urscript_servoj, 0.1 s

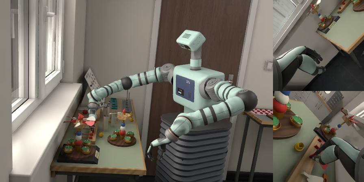R joints 63 46 -57 65 116 -58 -31, 609 -180 49, 2 4 -100, 46 89 4, 0, tips 13 31 104, 14 44 105, 5 37 59. L joints 61 92 -74 105 97 -33 13, 499 377 113, 0 0 -100, -91 42 0, 19, tips 13 -24 105, 20 -55 105, 5 -55 105. Torso joints 239. Base. Camera 1143 1347 689, -46 -86 -23, -89 45 9
servoj([1.0946, 0.8008, -1.0028, 1.1278, 2.0197, -1.0166, -0.5420]) # right
rq_move(255) # right
set_thumb([0.013, 0.031, 0.104]) # right
set_index([0.014, 0.044, 0.105]) # right
set_middle([0.005, 0.037, 0.059]) # right
servoj([1.0670, 1.6065, -1.2955, 1.8273, 1.6912, -0.5714, 0.2207]) # left
rq_move(196) # left
set_thumb([0.013, -0.024, 0.105]) # left
set_index([0.020, -0.055, 0.105]) # left
set_middle([0.005, -0.055, 0.105]) # left
set_torso([0.239])
set_base([0.000, 0.000, 0.0000])

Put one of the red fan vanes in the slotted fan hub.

servoj([1.1166, 0.8401, -1.0072, 1.1865, 2.0110, -1.0261, -0.4678]) # right
rq_move(254) # right
set_thumb([0.014, 0.043, 0.100]) # right
set_index([0.016, 0.033, 0.101]) # right
set_middle([0.005, 0.037, 0.056]) # right
rq_move(195) # left
set_index([0.020, -0.055, 0.106]) # left
set_base([0.000, 0.000, 0.0003])
